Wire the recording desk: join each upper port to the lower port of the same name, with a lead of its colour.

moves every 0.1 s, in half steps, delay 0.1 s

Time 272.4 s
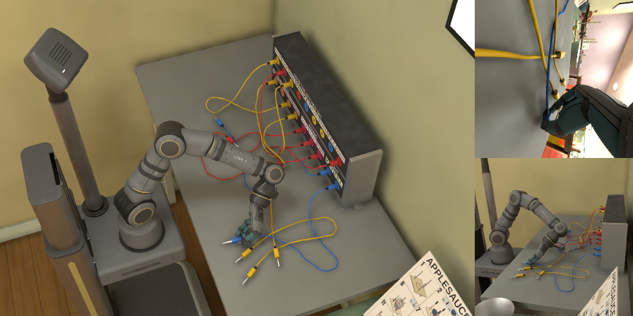C550 R495891494431570483524500403007t513525605i513553605m505536562e448824533

Rt500505500i500495500
Rt500503499i500496499
Rt501508497i502491497m500500498
Rt502513495i503487495m500500497
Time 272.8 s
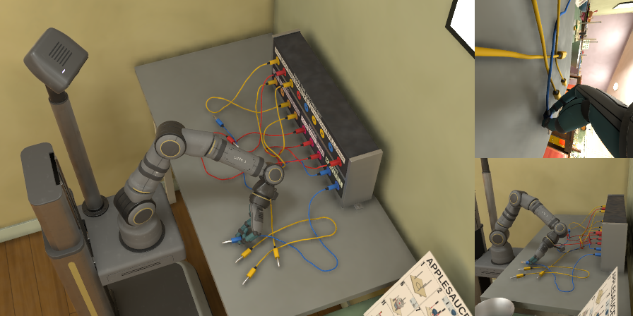C550 R495892494431570483524500403003t512528605i513551606m505536563e448824533

Ri502487495
R502496499t502515495i502486495m500500497
R502486499500498500500m500500497
R500468500503492500500
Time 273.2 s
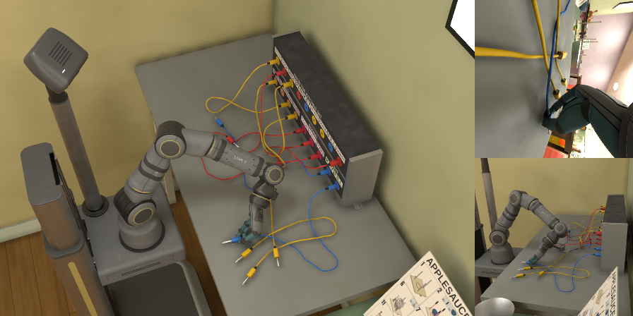C550 R495892494431570483524500403002t513529604i513550605m505536560e448824533

R501438502506476500500
R502414506508458503500m500500497
R510406515511442506500
R518412527512430508500
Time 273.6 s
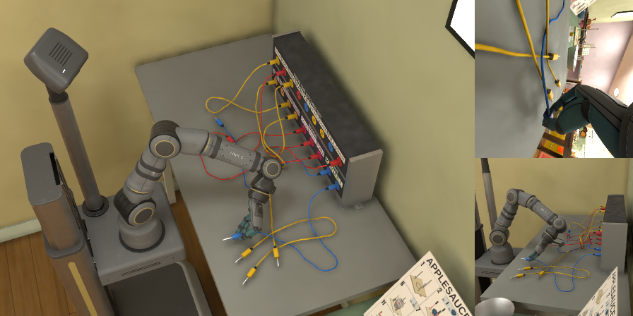C550 R496885494433571478533502405002t513529604i514550606m505536557e443821531

R527424537513424509500m500500498
R531434542512422511500
R535442547510420512500
R536446545509422513500m500501499
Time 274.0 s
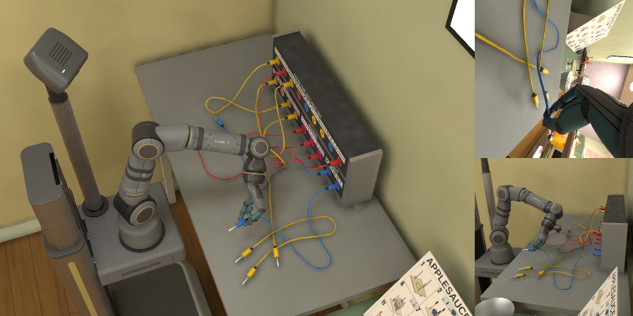C550 R499872498442570459565510425002t513529604i514550606m505536554e432816525

R538448550507420515500
R538450550507422515500
R538452550506420516500
R538456550504422517500
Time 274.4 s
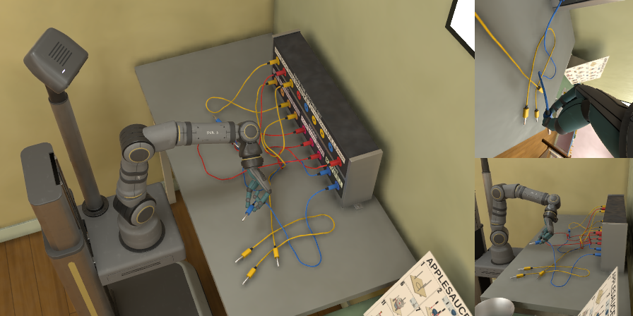C550 R505864504458569441589519458002t513529604i514550606m505537553e426814521

R538458547502422517500
R538460547502422517500
R539464548499420517500
R538466550499420517500
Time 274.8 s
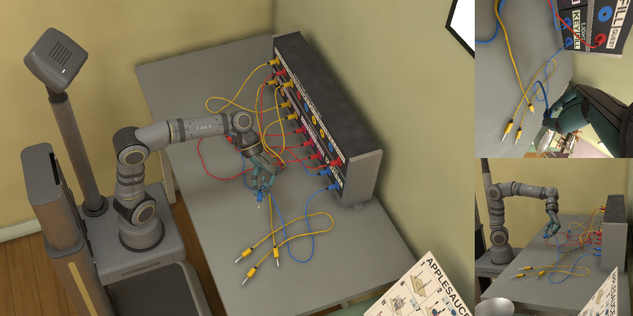C550 R511857511479567429596528497002t513529604i514550606m505537553e423814518

R538470547495420515500
R538472547495420515500
R536474545492420515500
R536476545491422513500
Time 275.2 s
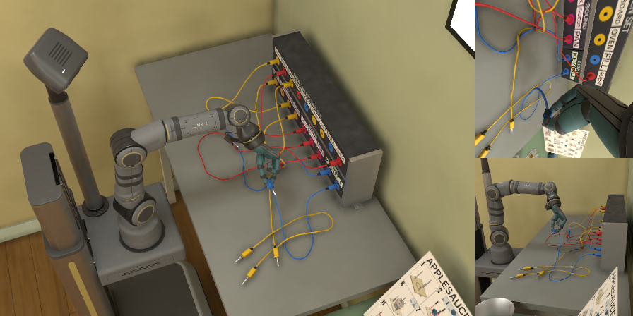C550 R518852519504565424586536536002t513529604i514550606m505537553e421814517

R538480544489422512500
R537482542488424510500
R537486540487424509500
R537488540487426509500
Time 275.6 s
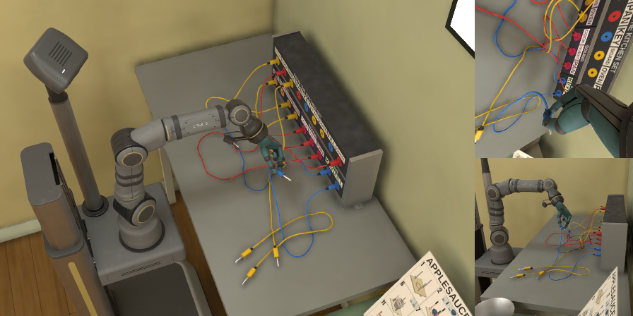C550 R524849526530563428562544565002t513529604i514550606m505537553e422814517

R536492538485428507500
R537494537487430506500
R539496535485432505500
R540498537486432502500
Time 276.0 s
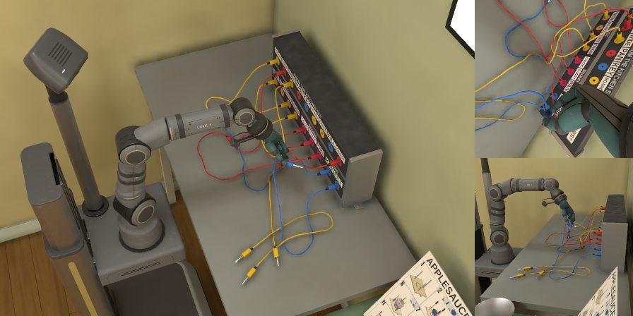C550 R530848532553560440532551579002t513529604i514550606m505537553e425814520

R544502536486432502500
R547508536486432499500
R551514535486434499500t503514495
R556520534487438498500
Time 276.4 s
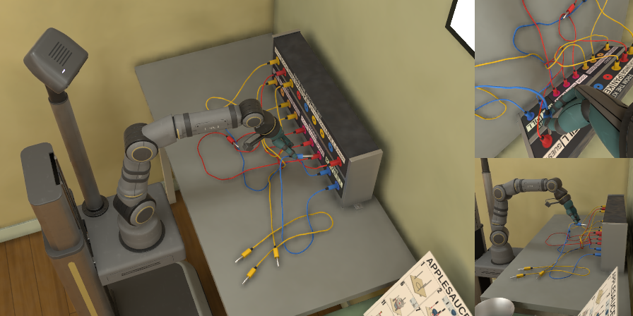C550 R537848538570557457503558582002t513529604i514550606m505537553e430815523

R552522529487448498500
R545524522490458498500
R534520515493472498500
R523514509496482498500
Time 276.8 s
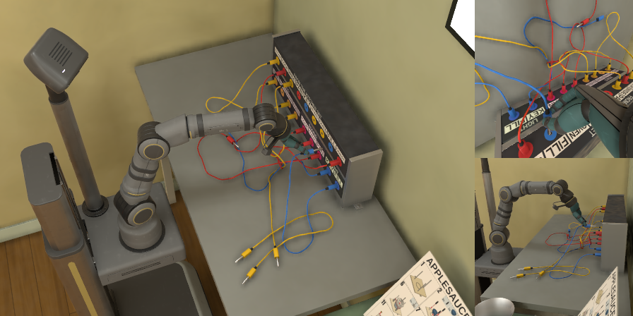C550 R545851544581554476480563575002t514529604i514550606m505537553e438818527

R515510505499490498500
R510506502
hold
hold
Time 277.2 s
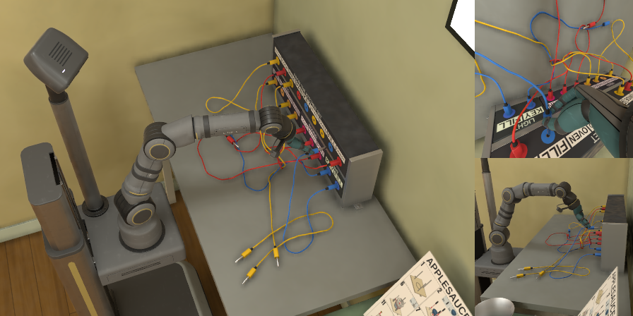C550 R549853545583553482475564572002t514529604i514550606m505537553e441819527

hold
hold
R503500500500498503500
R506500500497498508500
R511500501496498511500
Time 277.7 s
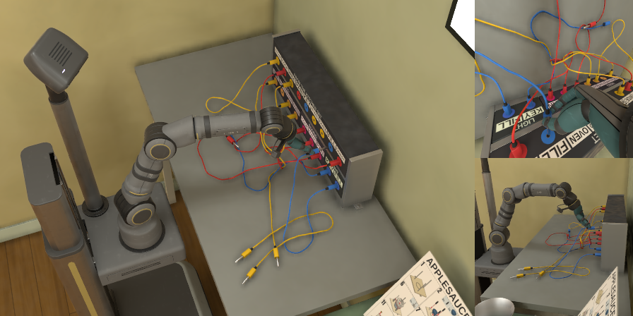C550 R549853545583553482474564572002t514529604i514550606m505537553e442820528

R514500501
R515500503
R515500505
R515500505
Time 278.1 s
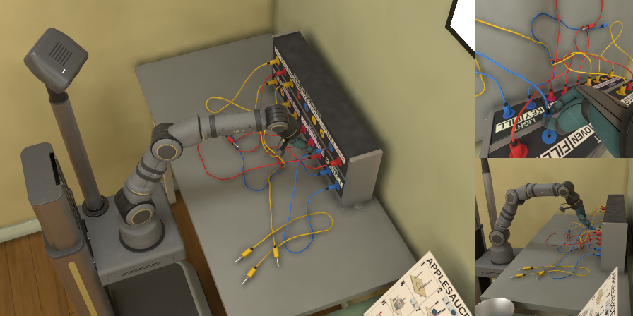C550 R551853546580557482471564571002t514529604i514550606m505537553e446822529

R515500505e516512513
R515498505
R515498505
R512498505
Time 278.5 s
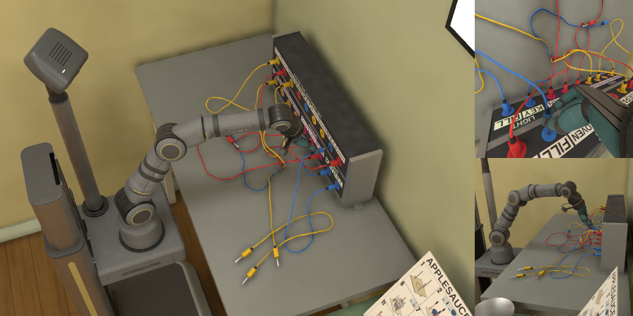C550 R553853546580557482471564571002t514529604i514550606m505537553e448824530

hold
hold
hold
hold
R507500502t501521491i503479490
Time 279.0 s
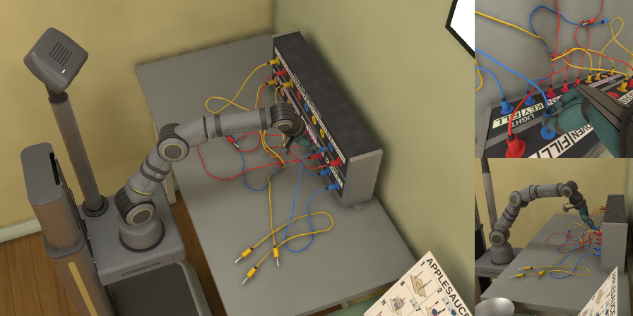C550 R554853547580557482471564571002t514529604i514550606m505537553e450825531

R515500505t502528486i505472485
R525500507
R532502509t502528486i505472485
R533500511
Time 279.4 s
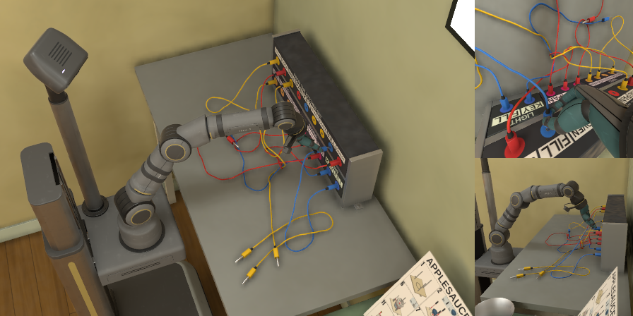C550 R556853548580557482471564571001t514530604i513550605m505537553e452826531

R535502512
R532502512
R528502511
R521502509
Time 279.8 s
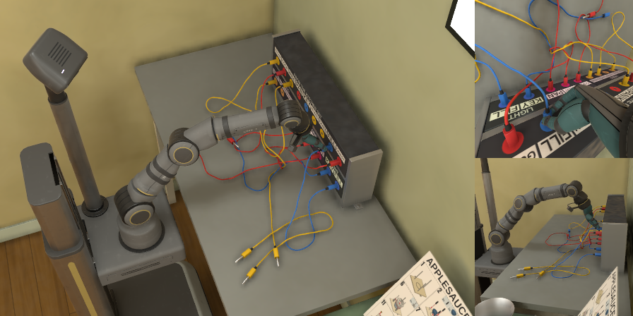C550 R559853549580557482470564571001t515530604i514550605m505537553e457830532

hold
R519504507
hold
hold
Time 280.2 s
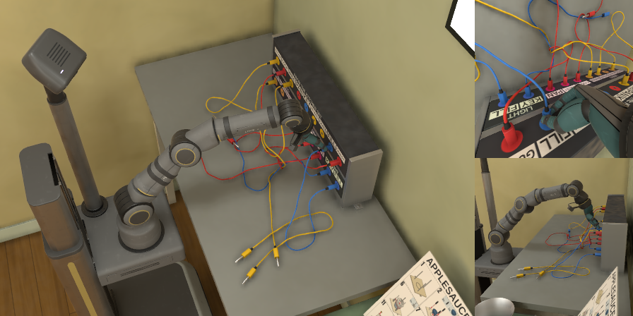C550 R560852549580557482470564571001t517530604i514550605m505537553e459832532

hold
R503504500
R490504495
R489504494
R492504497
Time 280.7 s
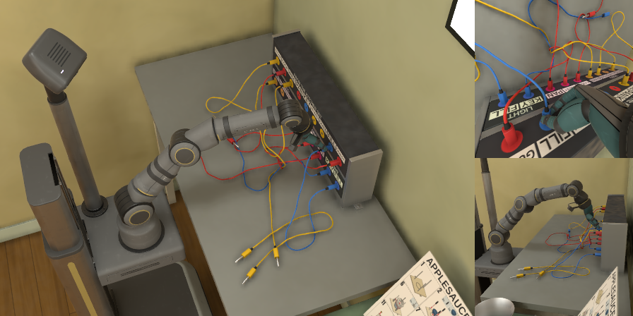C550 R559853549580557482470564571001t517530604i514550605m505537553e458831532

hold
hold
Rt503528486
hold
R500498500500500500500
